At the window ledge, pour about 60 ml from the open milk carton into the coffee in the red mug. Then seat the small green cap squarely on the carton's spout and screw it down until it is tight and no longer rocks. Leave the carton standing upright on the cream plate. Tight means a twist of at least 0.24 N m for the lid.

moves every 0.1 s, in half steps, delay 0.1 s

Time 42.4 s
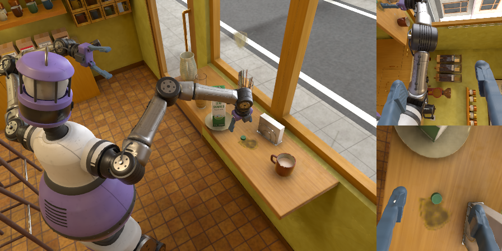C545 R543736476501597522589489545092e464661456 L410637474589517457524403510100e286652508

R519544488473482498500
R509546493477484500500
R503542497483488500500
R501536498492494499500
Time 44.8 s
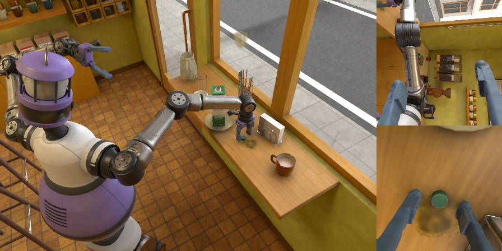C545 R547754474500600500581500559054e472679455 L410637474589517457524403510100e286652508

R500510500
R500510500
R500510500
R500510500
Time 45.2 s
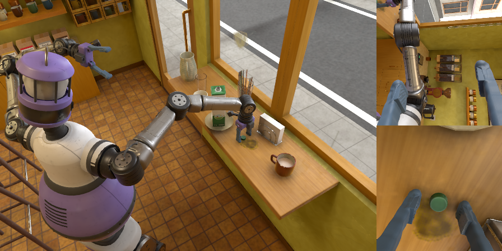C545 R547756474500600500581500559054e472680455 L410637474589517457524403510100e286652508

R500510500
R500512500
R500502500
hold
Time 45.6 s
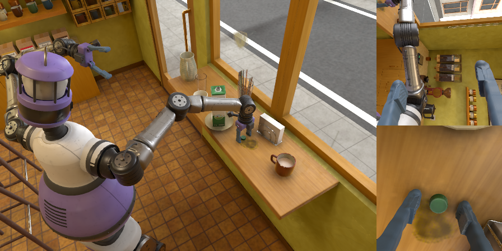C545 R547757474500600500581500559054e472681455 L410637474589517457524403510100e286652508

hold
hold
hold
hold
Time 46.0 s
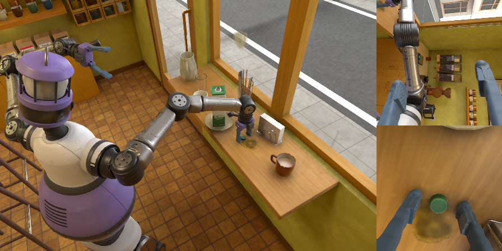C545 R547757474500600500581500559054e472681455 L410637474589517457524403510100e286652508

R500500500502500501467
R501498498
R501498498499500502500
R500498500
